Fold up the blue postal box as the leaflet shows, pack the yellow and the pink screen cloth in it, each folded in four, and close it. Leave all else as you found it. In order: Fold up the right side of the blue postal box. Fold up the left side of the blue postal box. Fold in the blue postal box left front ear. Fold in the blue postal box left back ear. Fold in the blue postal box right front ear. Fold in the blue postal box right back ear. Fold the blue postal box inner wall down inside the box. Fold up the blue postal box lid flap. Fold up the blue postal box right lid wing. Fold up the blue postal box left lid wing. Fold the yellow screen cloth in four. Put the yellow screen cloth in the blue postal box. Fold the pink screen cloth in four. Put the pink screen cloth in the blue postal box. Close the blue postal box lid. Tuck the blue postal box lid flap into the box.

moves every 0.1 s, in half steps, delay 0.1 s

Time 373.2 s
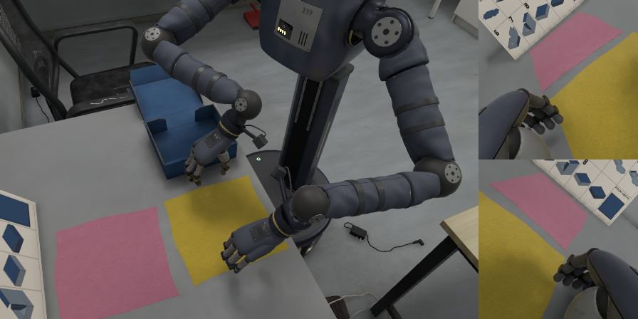C550 R493696394500600494412497453056t515511624i521582625m504582625r488584622l472585609e456642463 L515696341495600504595503530051t515486624i521420625m504420625r487420621l472419609e618654367

R499516497t500501500i500498500m500499500r500496500 L497516501
R499516497t500508499i500495499m500496499 L497516501
R499516497t500502500i500498500m500499500 L498516504
R499518497i500501500 L498516504
R499516497t500497500 L497516503
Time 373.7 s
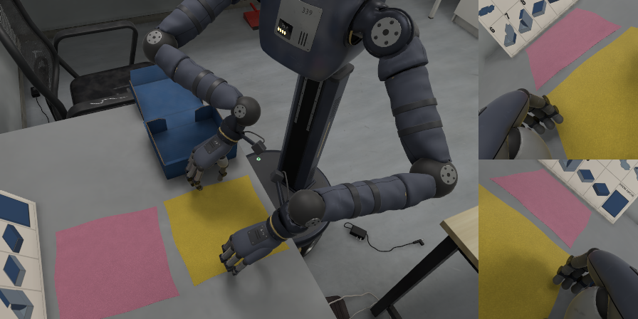C550 R493701393500600494412497453048t515516624i521578625m504579625r488580622l473582609e457645464 L515701342495600504595503530051t515486624i521420625m504420625r487420621l472419609e617655368

R499516497 L497516503
R499514497t500499500e501500498 L497514503
R499512497 L498512504
R501510498 L499510502
L500506500
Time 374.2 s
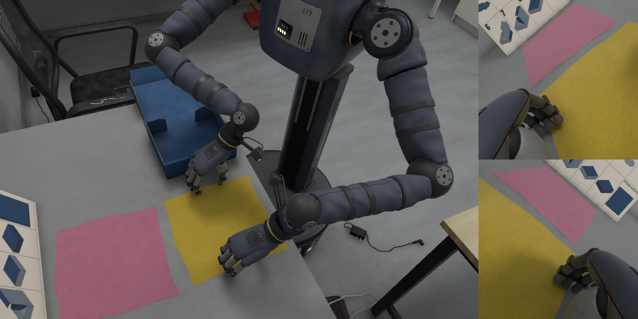C550 R493705392500600494412497453050t515514624i521579625m504579625r488580622l473582609e458646463 L514705343495600504595503530051t515486624i521420625m504420625r487420621l472419609e616657369

R500502500
hold
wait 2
R500504500 L500502500
R500506500 L500504500
R500506500 L499504502
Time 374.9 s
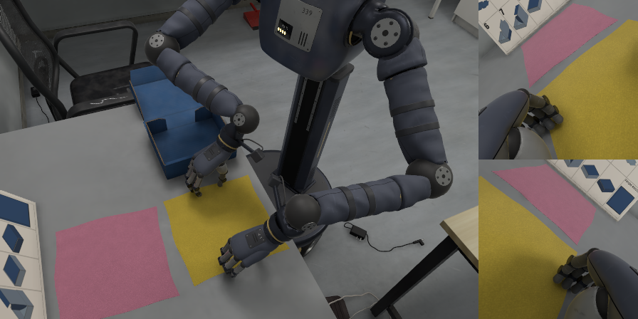C550 R493706392500600494412497453050t515514624i521579625m504579625r488580622l473582609e458646463 L514705343495600504595503530051t515486624i521420625m504420625r487420621l472419609e616657369

R500506500
R500508500 L500504500
Lt501500501
L498506499
hold
